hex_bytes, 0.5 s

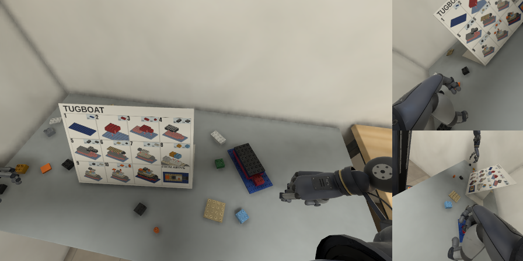R 291 554 161, 0 100 1, -99 0 14, 22, tips 17 21 106, 17 72 107, 6 43 74, -10 40 66, -21 39 59. L -593 570 201, 1 100 3, -34 3 -94, 49, tips 15 -15 125, 23 -79 126, 6 -79 125, -10 -40 66, -22 -39 59. Base. Camera 667, 0 79 61, 100 0 0

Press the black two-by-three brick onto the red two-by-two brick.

8018047FE800800800C3680080080080080080080080080080080080080080080029285E8FA7FF7F84DF7DD800800800800800800800800800800800800800800800800800800
